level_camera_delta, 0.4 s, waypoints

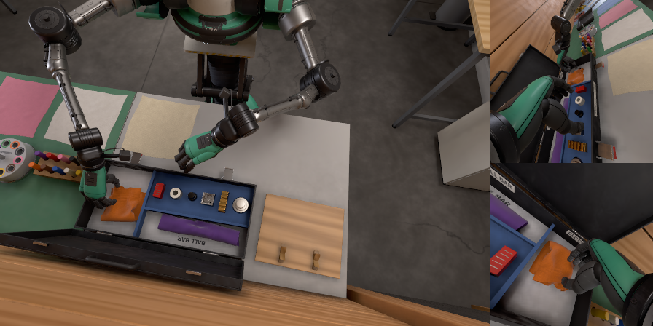R -413 797 190, 0 100 4, -17 4 -98, 37, tips 15 21 124, 21 73 126, 4 73 125, -13 73 122, -28 75 109. L -127 683 272, -14 99 -5, 96 15 25, 70, tips 14 -5 124, 21 -89 126, 4 -89 125, -12 -90 122, -27 -89 109. Base. Camera 1687, 1 94 35, 100 -1 0

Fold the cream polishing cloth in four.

R460459493497500500512t500492500i500508500m500507500r500508500l500507500 L500500500500500500501t500500500i500500500m500500500r500500500l499498500 B500500500
